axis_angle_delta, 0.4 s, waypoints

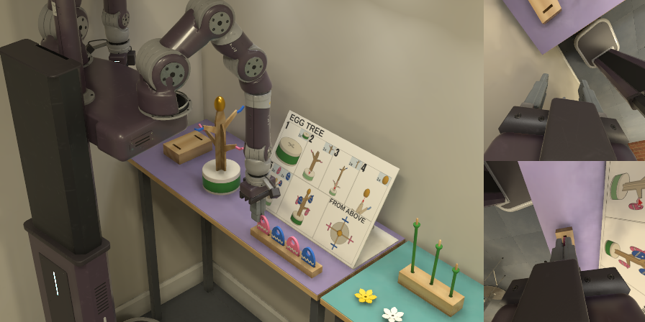R 304 -277 846, 1 -1 -100, 99 -13 1, 6. L 275 241 1091, 1 0 -100, -76 -66 -1, 61. Base. Camera -990 -1382 2130, 62 56 -54, 67 -74 0

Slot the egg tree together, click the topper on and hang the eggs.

right position: -0.1 8.2 12.1; rotation: -0.29 -0.01 0.96 21.5; gripper: 0.0
left position: 0.0 0.1 0.0
base: 0.0 0.0 0.0
